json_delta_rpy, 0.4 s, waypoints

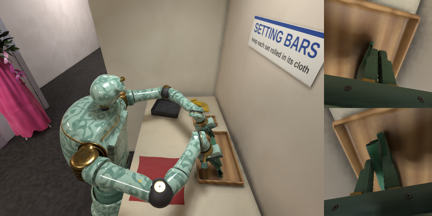R 672 -96 63, 53 0 -85, -85 6 -52, 16. L 684 110 64, 52 0 -85, 85 -4 52, 4. Base. Camera 454 -620 786, -8 82 -57, 100 6 -5

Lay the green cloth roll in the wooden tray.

{"right": {"position": {"x": -10.8, "y": 0.0, "z": -4.3}, "rotation": {"roll": 0.1, "pitch": 0.0, "yaw": -0.2}, "grip": 0.09}, "left": {"position": {"x": -11.2, "y": -0.3, "z": -4.4}, "rotation": {"roll": 0.0, "pitch": -0.1, "yaw": 0.0}, "grip": 0.01}, "base": {"forward": 0.1, "left": -0.1, "turn_left": 0.0}}
